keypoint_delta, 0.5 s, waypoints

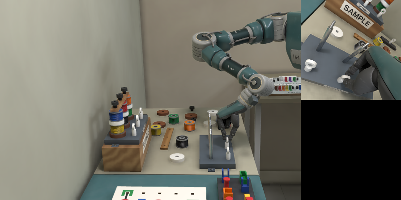R 241 555 1293, -6 100 0, -96 -5 28, 0, tips 15 34 125, 18 52 126, 7 45 63, -11 42 56, -22 41 51. Base. Camera 620, -2 30 95, 100 6 0

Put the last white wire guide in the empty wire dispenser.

R477423525514500493487499508t500492499i498516499m500498508r500498508l501497505 B500500500
